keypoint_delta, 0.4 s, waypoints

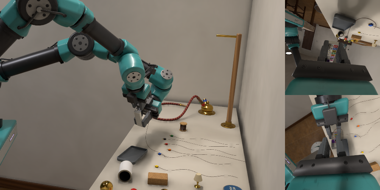R 5 384 1238, 17 82 55, 89 11 -44, 21. L 14 466 1267, -43 56 -71, 89 12 -44, 24. Camera 575, 1 27 96, 100 -5 0

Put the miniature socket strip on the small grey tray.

R494432419 L490486471492529533534535511
